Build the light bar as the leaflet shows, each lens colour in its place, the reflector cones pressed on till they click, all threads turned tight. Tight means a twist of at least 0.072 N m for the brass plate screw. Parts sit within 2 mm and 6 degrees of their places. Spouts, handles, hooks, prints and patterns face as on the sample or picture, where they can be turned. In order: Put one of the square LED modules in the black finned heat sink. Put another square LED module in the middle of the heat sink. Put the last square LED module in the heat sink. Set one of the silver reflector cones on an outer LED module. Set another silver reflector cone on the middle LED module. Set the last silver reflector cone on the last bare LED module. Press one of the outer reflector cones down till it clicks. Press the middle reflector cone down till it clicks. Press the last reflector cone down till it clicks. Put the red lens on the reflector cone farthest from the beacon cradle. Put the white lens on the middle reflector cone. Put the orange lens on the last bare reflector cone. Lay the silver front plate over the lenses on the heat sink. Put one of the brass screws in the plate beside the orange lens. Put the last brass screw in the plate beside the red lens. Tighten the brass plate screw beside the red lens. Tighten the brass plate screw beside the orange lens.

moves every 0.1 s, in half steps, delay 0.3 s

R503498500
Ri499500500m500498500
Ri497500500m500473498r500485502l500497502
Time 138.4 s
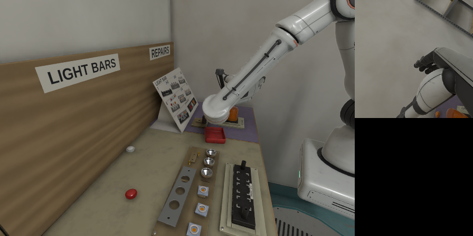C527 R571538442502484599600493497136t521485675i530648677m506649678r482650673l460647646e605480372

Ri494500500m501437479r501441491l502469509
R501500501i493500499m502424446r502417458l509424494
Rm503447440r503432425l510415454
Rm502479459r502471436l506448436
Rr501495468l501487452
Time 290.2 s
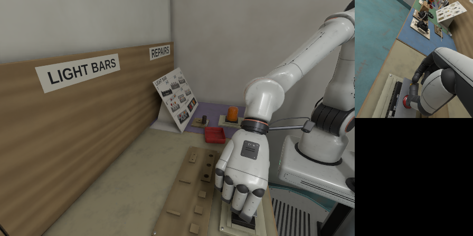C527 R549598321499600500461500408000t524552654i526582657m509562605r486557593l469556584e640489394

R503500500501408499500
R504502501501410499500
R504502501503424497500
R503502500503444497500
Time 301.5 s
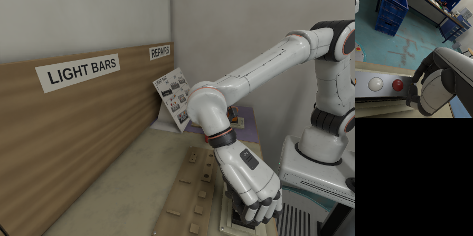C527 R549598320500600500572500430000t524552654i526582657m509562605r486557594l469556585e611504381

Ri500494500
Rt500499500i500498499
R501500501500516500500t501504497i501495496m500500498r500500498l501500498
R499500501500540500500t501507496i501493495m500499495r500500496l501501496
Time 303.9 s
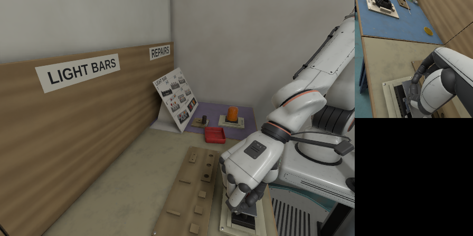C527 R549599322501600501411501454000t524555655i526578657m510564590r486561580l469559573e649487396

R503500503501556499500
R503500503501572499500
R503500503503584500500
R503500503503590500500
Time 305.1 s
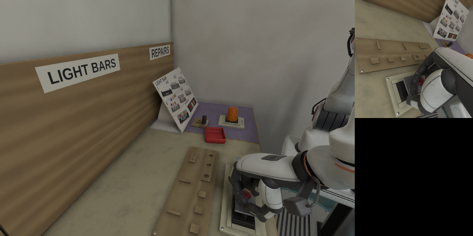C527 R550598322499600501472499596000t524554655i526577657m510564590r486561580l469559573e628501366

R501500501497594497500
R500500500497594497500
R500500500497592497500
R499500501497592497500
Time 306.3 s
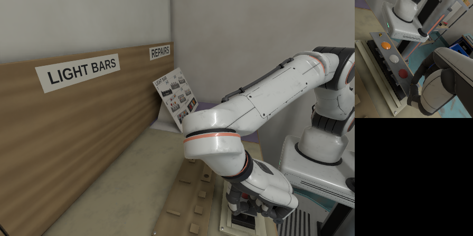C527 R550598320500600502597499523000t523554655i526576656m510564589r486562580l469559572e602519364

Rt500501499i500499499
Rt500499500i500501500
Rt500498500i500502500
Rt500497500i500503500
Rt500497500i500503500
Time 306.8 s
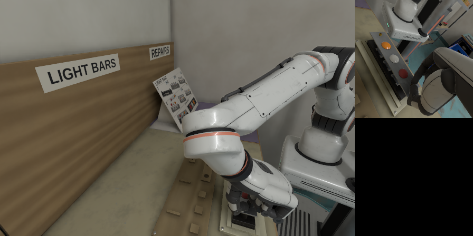C527 R550598320500600501597499523000t522554655i526576656m510564589r486562580l469559572e603519364

R501498501t501499500i499503500m500498507r500500504l500499502
Rm500497510r500497508l501497508
R501498501500490500500t502501500m499499512r500498505l501498505
R503498503500466500500m499501506r500497508l502497505
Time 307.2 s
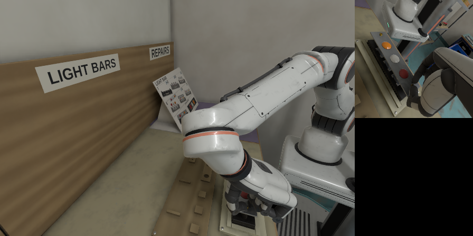C527 R550598320501600501597499523000t522550655i526580656m510563590r486561580l469559573e603519365

R503498503499440501500m499502505r500498506l501498504
R506498503499420501500m500500503r500498505
R504498504501412501500m500500503r500500503l500500502
R504498504503408500500m500500503l500500502
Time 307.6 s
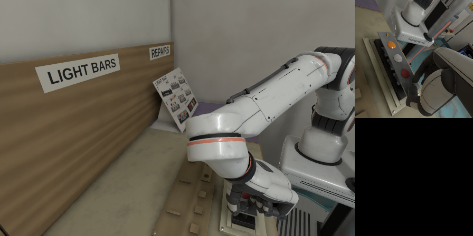C527 R550598321501600500592499540000t524551655i526582657m509562601r486558589l470555579e603519363

R503498503503406500500l500501502
R502498504501408501500
R502498504500408503500
R502498504500406503500l501500501
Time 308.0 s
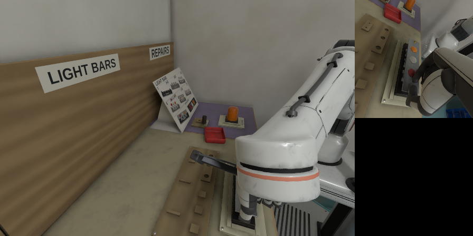C527 R551598321501600500540500592000t524551655i526582657m509562605r486557593l470555583e614513359

R502498504501408501500i501500500m499500500
R499496504501408501500
R497496503500408503500
R499498501497406503500
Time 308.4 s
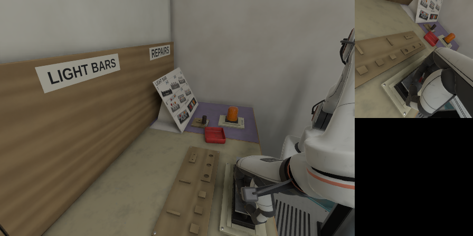C527 R550598322501600500480500598000t524551655i526582657m509562605r486557593l470555584e624504364

R500498503499408501500i499500500m501500500
R500496503499408501500
R499496501496410502500
R499496501496416502500
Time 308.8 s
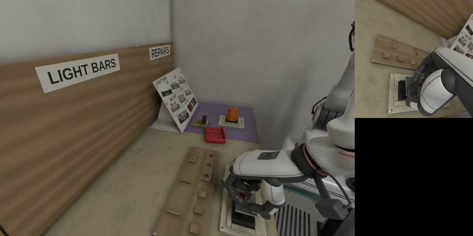C527 R549598323501600502417500555000t524551655i526582657m508562605r486557594l470555585e640492380

R500498500496420502500
R500498500496434502500
R499496501496446502500
R497496500497454503500
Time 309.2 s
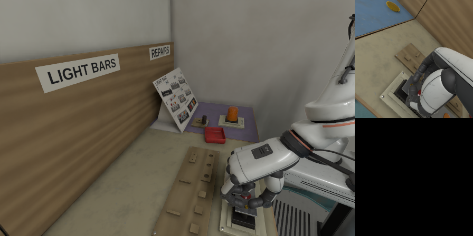C527 R549599323501600502400501501000t524551655i526582657m509562605r486557594l470555585e646488390

R497496500497462503500
R499496501497466500500
R499498501497468500500
R499498501497468500500
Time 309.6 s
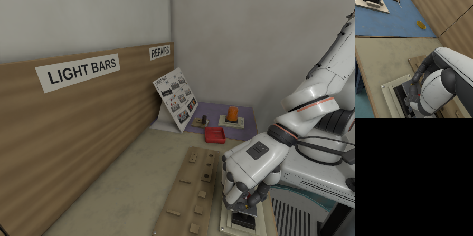C527 R549599323500600502408501462000t524551655i526582657m509562605r486557594l470555585e649487395

R499498501499468499500
R499498501499470499500
R500498500497468500500
R500498500497466500500
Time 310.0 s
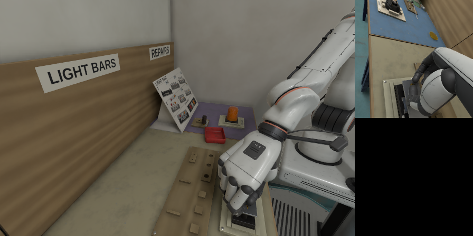C527 R549599322500600502420501440000t524551655i526582657m509562605r486557594l470555585e648487396

R500498500499460499500
R499498499499454499500
R499498499499448499500
R501498499499438499500
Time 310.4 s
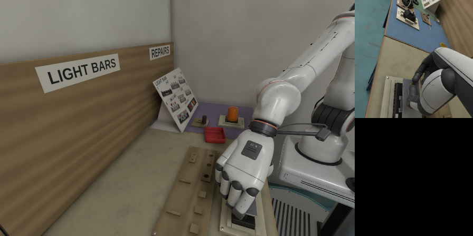C527 R549599322500600501439501421000t524551655i526582657m509562605r486557594l470555585e646488395

R501498499499430499500
R501500499499422499500
R501500499500414497500
R501502499500410497500
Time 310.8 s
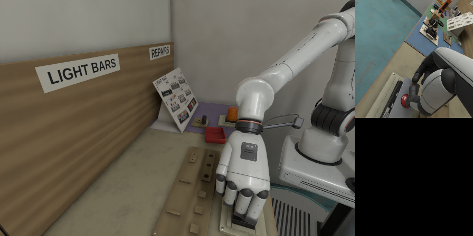C527 R549599321500600501478501403000t524551655i526582657m509562605r486557594l470555585e637490393

R503502500500410497500
R503502500501422496500
R503500500501440496500
R504500501503464497500
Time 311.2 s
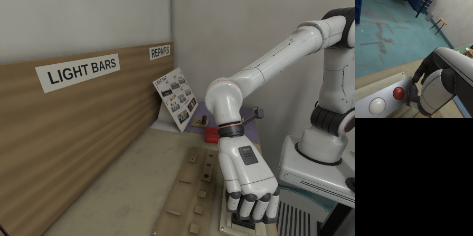C527 R549598320499600500541500409000t524551655i526582657m509562605r486557594l470555585e622496387

R503500503
hold
hold
Rt500503500i500497500
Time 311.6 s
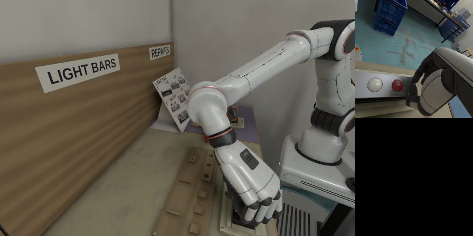C527 R549598320500600500572500431000t524551655i526582657m509562605r486557594l470555585e611504381

Rt500505500i500495500
Rt500505500i501495500
Rt500504500i501494500
R503500500500502500500t500501498i500498498
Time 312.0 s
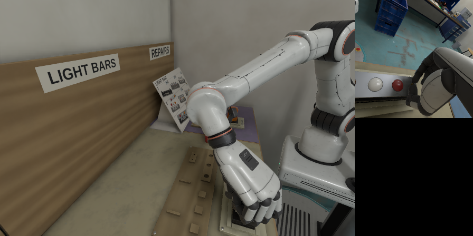C527 R549598320500600500572500430000t524553655i526581657m509561605r486557594l470555585e611504381

R501500501500520500500t500503497i500496497m500500498r499500498l500501498
R500500503500544500500t501505497i501496497m500500496r499500496l500501497
R499498504500568500500l500500497
R499498504499586501500t501506498i501495498m500500496r500501496l500501497
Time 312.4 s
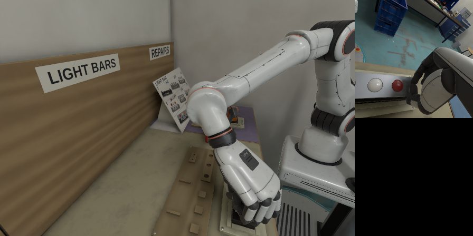C527 R549599320501600501567500426000t524554655i526578656m509561605r486557593l470555584e612503382

R499498504500592503500t501507497m500500496r500501497l501501497
R500498506500592503500i501494498r500501497l501501497
R500498506499584504500t501508496i501493497m500501497r500501497
R500498506499578504500
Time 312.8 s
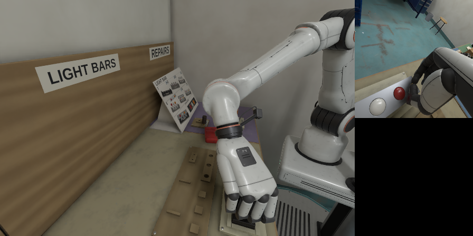C527 R549599321502600501515501401000t524555655i526577657m509562599r486558588l469557580e625495389

R500498506500568503500t501509496m500501497r500501498l500500498
R502498504500558503500t501510495i501492496r500501498
R502500504500550503500
R502500504500542503500t502511494i502491495m500500498r500501498l500501498
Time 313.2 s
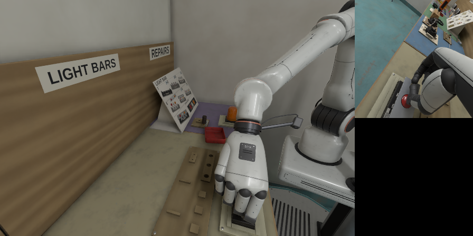C527 R549599321502600501463501407000t524555655i526577657m509563596r486559586l470557578e637490393

R502500504500536503500
R502500504501534501500t502512494i502490495m500500497r500501498l501501498
R502500504501532501500
R501500501500530500500t502513493i502489494m500501498r499501498l500501498
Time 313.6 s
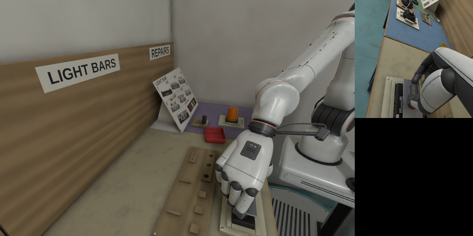C527 R549599322501600500433501426000t525555655i526577657m509563594r486560583l469558575e645488395

R501500501500530500500
R501500501500532500500
R503500503500534500500t502514493m500500498r500501498
R503500503501536499500
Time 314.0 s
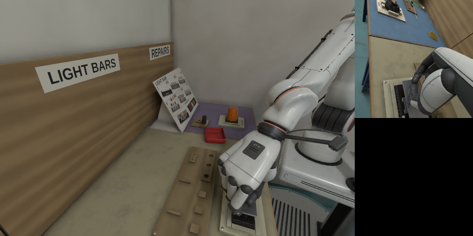C527 R549599322501600501417501445000t525555655i527577657m509564591r486561581l469559573e648487396

R503500503501542499500
R503500503503548500500
R503500503503560500500
R503500503503576500500
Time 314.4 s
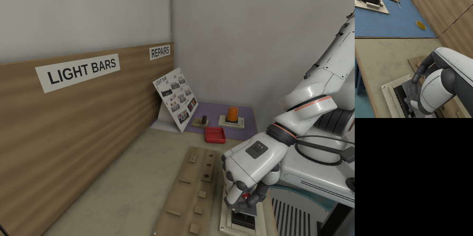C527 R549599323501600501405501469000t525555655i527577657m509564589r486561580l469559573e649487395

R503500503501586501500
R503500503501592499500
R503502503501592499500
R504502501501594499500
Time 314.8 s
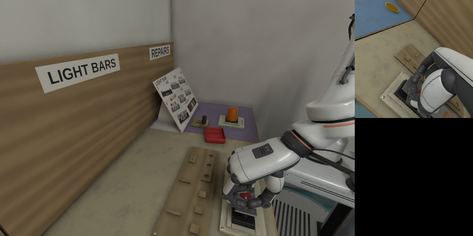C527 R549599323500600501402500518000t525555655i527577657m509564589r486561579l469559573e647488390

R503502500503594497500
R501502501501594496500
R501502501500594497500
R501502501500594497500
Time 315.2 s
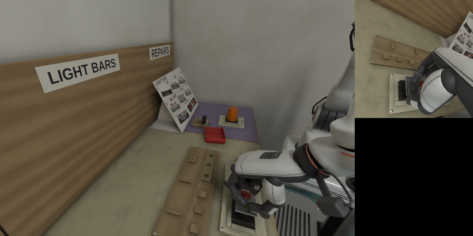C527 R550598323499600500436499577000t525555655i527577657m509564589r486561579l469559573e637493376

R501502501501592496500
R501502501500592497500
R501502501498594496500
R499502501497594497500
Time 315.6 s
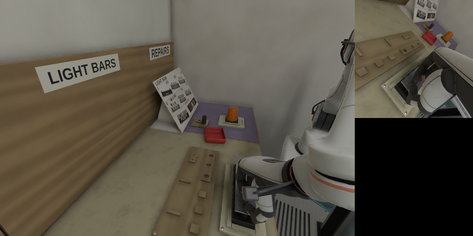C527 R551598321499600501509499600000t525554656i527577657m509564589r486561579l469559573e620508361

R499502501497594497500
R499502501497594497500
R499502501497586497500
R500502503497572497500
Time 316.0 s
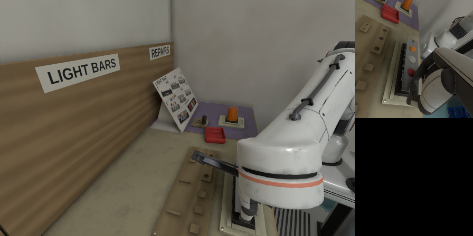C527 R550598320499600501565500576000t524554656i527577657m509564589r486561579l469559573e611516359

R500500503496546499500
R500500503496522499500
hold
hold
